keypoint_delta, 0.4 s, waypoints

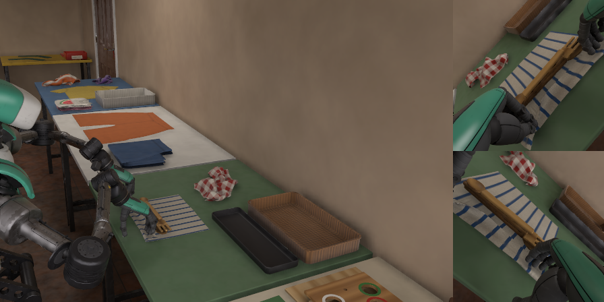R -270 743 1305, -5 100 -2, 85 5 53, 60, tips 15 9 125, 21 84 125, 4 84 125, -13 85 122, -28 86 109. L -348 729 1492, -2 100 0, -98 -2 -21, 0, tips 14 -46 124, 21 -50 126, 4 -47 125, -12 -47 122, -27 -49 109. Base. Camera 768, 1 33 94, 100 -3 0

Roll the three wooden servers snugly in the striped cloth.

R534477519506501508500498500t500500500m500500500r500500500l500500500 L500500500t504474488i498517492m501507496r500500500l500500500 B500500500
